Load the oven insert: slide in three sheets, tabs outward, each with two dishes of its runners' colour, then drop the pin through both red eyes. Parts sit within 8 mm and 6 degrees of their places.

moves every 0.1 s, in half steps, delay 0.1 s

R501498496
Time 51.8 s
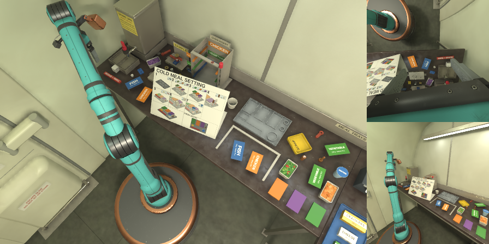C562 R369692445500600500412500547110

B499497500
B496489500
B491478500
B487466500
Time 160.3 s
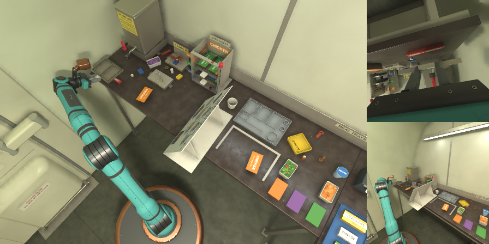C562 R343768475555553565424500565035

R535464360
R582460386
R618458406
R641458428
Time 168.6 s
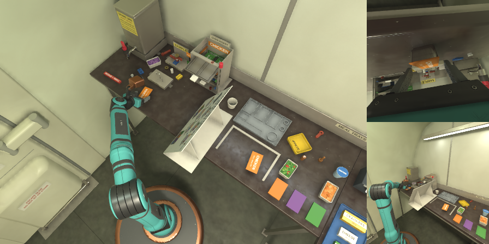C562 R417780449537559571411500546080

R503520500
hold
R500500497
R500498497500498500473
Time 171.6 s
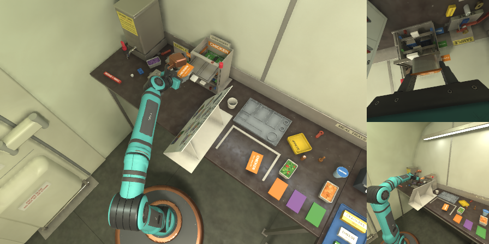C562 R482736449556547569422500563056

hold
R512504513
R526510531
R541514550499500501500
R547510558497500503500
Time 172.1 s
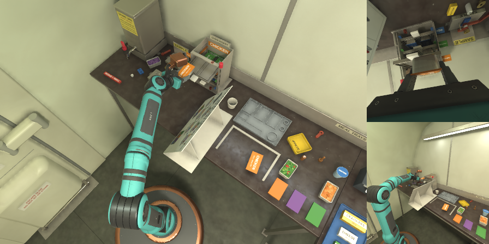C562 R484736451556547569422500563056

R550502558493500505500
R549496557491500508500
R546494551491500508500
R541492547492500506500
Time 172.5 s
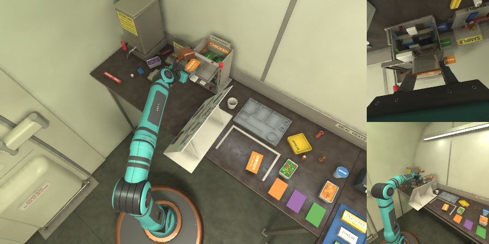C562 R492738461554551567422500563056

R535492539496500504500
R527492529
R518498519505500497500
R510504509509500492500
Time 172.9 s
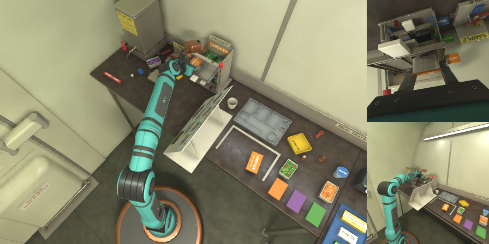C562 R498738469552555565422500563056

R503508503512500489500
R501508499512500489500
R500506497509500492500
R500502497505500497510
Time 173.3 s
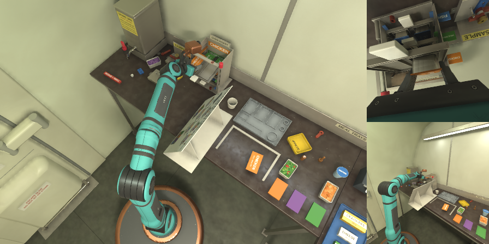C562 R500739470555549567422500563056

hold
hold
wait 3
R484482478
R468464458
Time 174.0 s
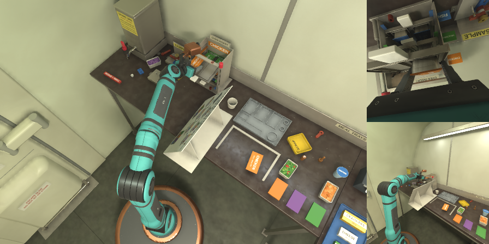C562 R500740470556547569422500563066

R452444434
R453434421
R479440412
R515446401499498501514
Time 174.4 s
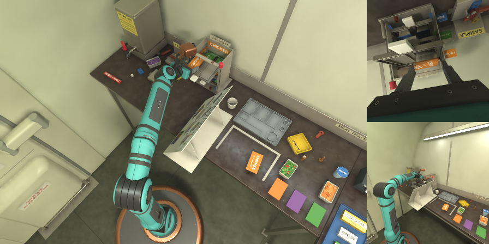C562 R493732462556547569422500563066

R553450386
R573448372496496502500
R584448363496496502500
R586450357496496502500
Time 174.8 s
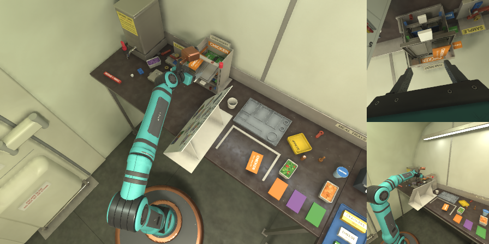C562 R499724444555548569422500562080

R587458356497496503500
R587466356497496503500
R589474354496494502500
R589482354496494502500
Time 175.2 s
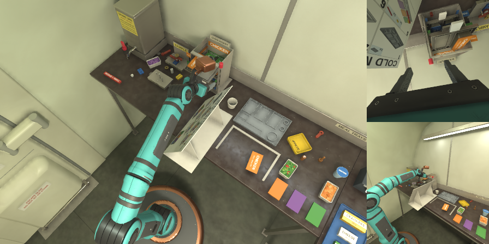C562 R514717421552550570420500560080

R586492354495492503500
R585498359495492503500
R584508360493492502500
R582520362493494502500
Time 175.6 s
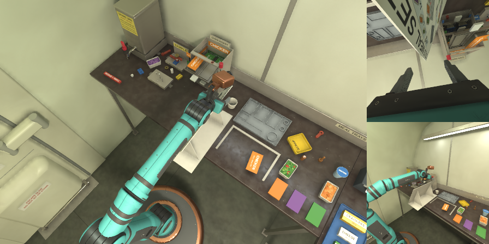C562 R528715397547552571417499556080

R582538362495494503500
R582554365495494503500
R580572370496494502500
R575590376494494500500
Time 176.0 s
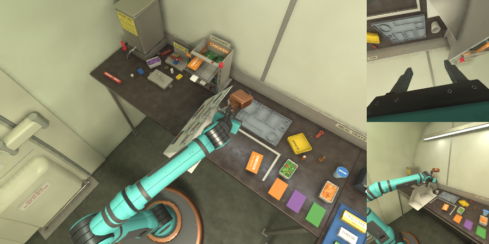C562 R542720374544555571415500552080

R569608385495494503500
R566620393495496503500
R560628399495496503500
R558630402495496503500
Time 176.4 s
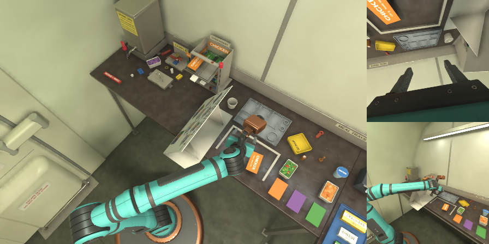C562 R554736354540557572413500549080

R555626407495496503500
R553618413495496503500
R541596429496496502500
R529568449
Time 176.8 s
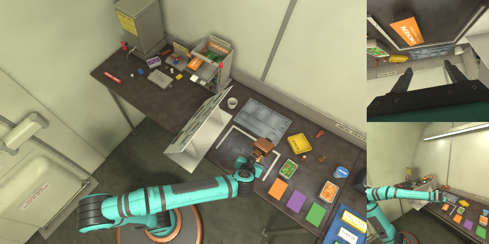C562 R564757339538559571412500547080

R514538469
hold
R500504494
hold
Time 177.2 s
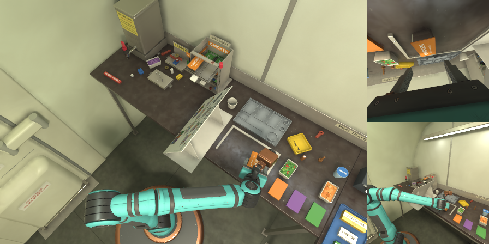C562 R568767332537560571411500546080

hold
hold
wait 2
R496498502
hold
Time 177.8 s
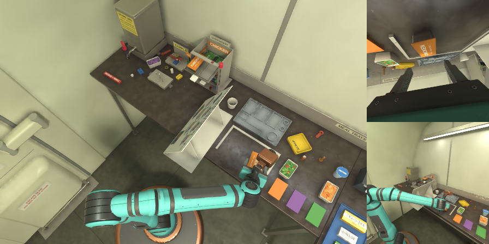C562 R568767332537560571411500546080

hold
hold
R499514504
R501532511
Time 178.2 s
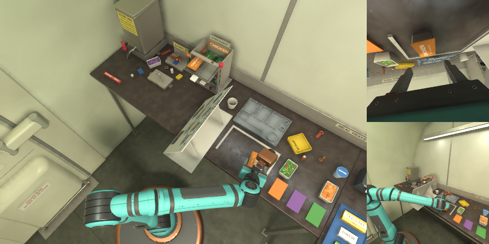C562 R568767332537560571411500546080

R502550515
R504558517
R502560513
R502558510
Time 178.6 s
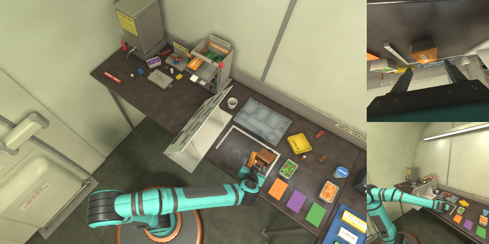C562 R569775335537560571411500546080

R500546506
R499536501
R497520500
R499508499
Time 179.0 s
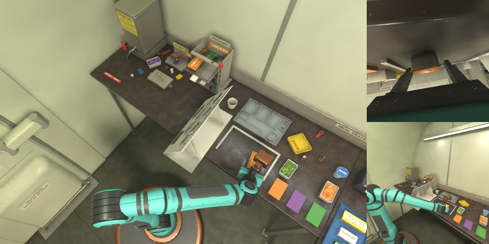C562 R569783336537560571411500546080

hold
R499498499500500500473
hold
hold
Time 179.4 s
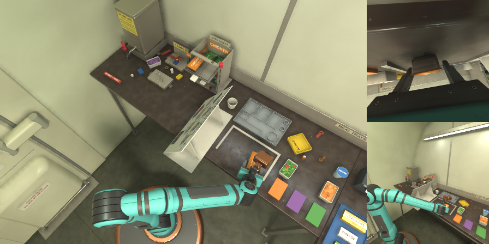C562 R569784336537560571411500546061

hold
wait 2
R497470500500500500496
R497440500
R495402503
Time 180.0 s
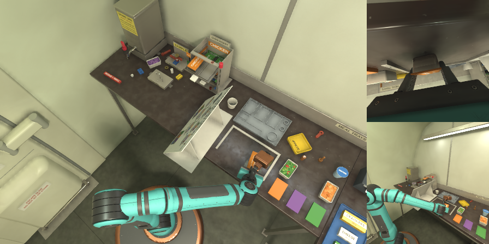C562 R569783336536560571411500546056

R489382509
R478370528501502499500
R463366548503504497500
R453364562
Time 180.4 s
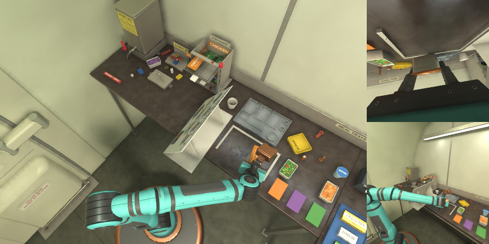C562 R567761340537560570412500547056

R446362570505504497500
R445362571505504497500
R442362574505504497500
R440370580504504498500
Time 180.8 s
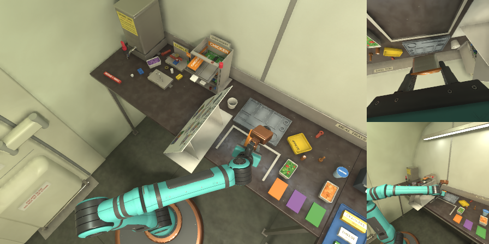C562 R559741350540559570413500549056

R436378588504506498500
R428392597505506497500
R421404604505506497500
R416422613507506495500
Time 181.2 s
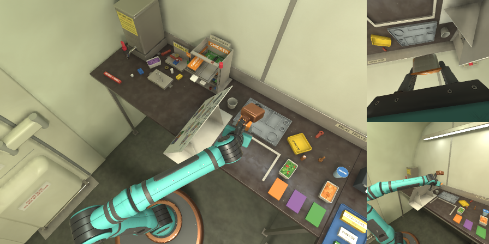C562 R548722365543557570415500552056

R412438617505506497500
R411456622505506497500
R408472622505506497500
R407484626507506495500
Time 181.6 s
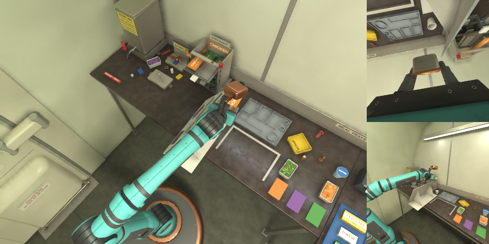C562 R534712385547555569417501556056

R406492628507506495500
R404496629505506497500
R404500629505506497500
R404504629507506498500
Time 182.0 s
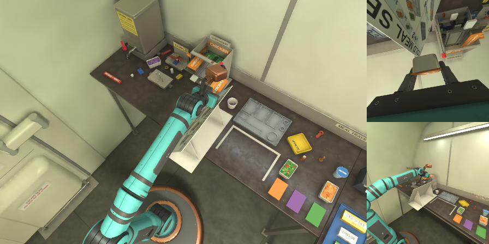C562 R519711407551552569419501559056

R406514628507506498500
R412540617
R423570603504504498500
R444598576
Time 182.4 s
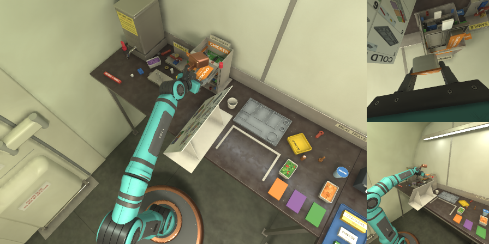C562 R502716430554549568422500562056

R463610548
R481598521501500499500
R492574506
R497542497
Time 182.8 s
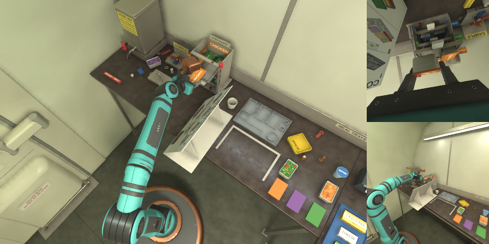C562 R497732436555548568422500563056

hold
hold
hold
hold
hold
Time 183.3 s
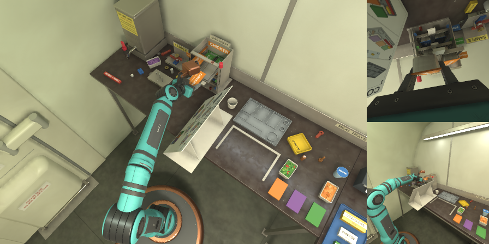C562 R497736436555548568422500563056

hold
R503496497
hold
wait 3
R511502515
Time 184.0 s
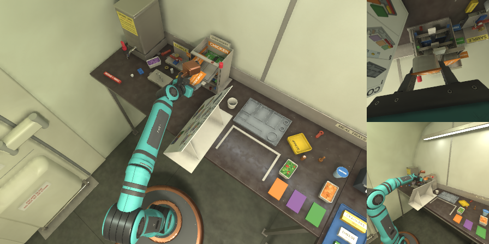C562 R498736436555548568422500563056

R525508532
R540512551499502501500
R546510560497502503500
R549502559495500506500
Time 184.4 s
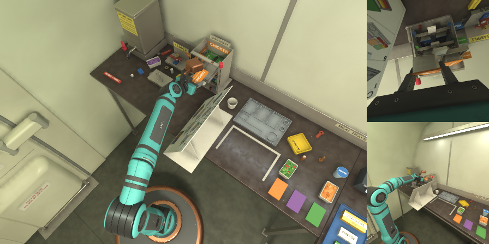C562 R502737442555548568422500563056

R549496557492500506500
R546494554491500508500
R541492547491500508500
R534492540
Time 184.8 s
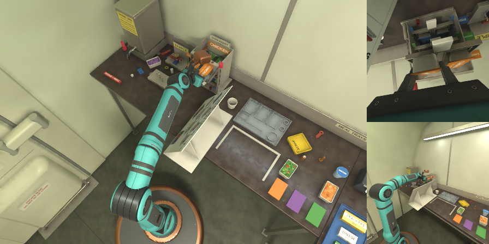C562 R510738452553554565423500563056

R526492531
R518498519505500497500
R510504509511500491500
R504508501513500488500
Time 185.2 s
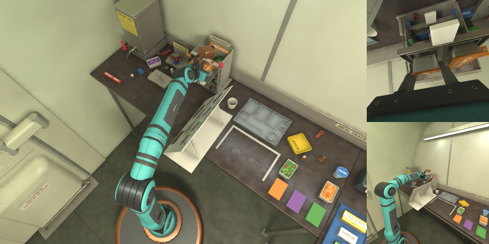C562 R515737457553555565422500563056

R500508497512500489500
R499506499508500494500
R499502499505500497510
hold
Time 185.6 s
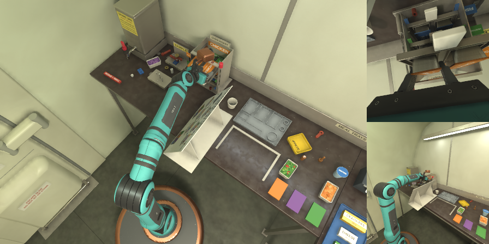C562 R515739458555548568422500563056

R500498497
hold
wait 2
R486484482
R472470465
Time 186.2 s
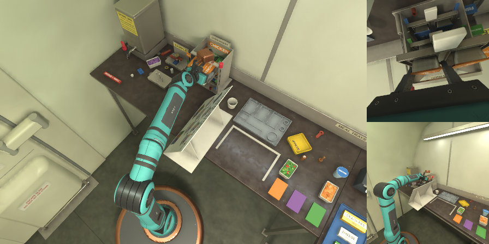C562 R515739458556547568422500563066

R457452446
R451448438
R449462449497500503500
R450486466493500505500
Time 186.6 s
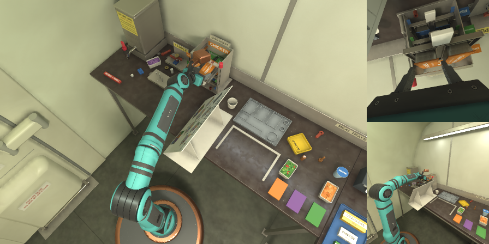C562 R509733451556547568422500563066

R444522491489500509500
R441550506488500511486
R451562513488500511500
R465560515491500508500
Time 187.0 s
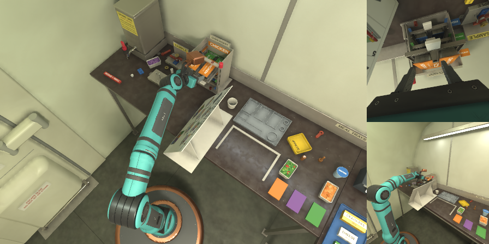C562 R500735447554553566423500563056

R485550514
R496540510
R502526507
hold
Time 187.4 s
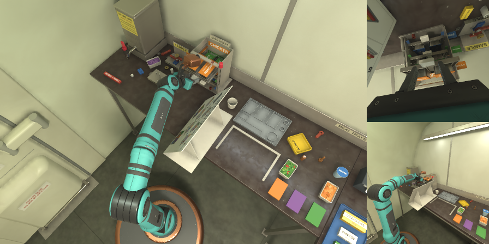C562 R496744450552557564423500563052

hold
R500498497500500500479
hold
hold
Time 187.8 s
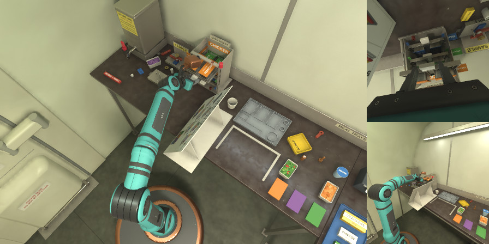C562 R496746451552557564423500563040

hold
R501496499
R507486507
R517476517
R527472532
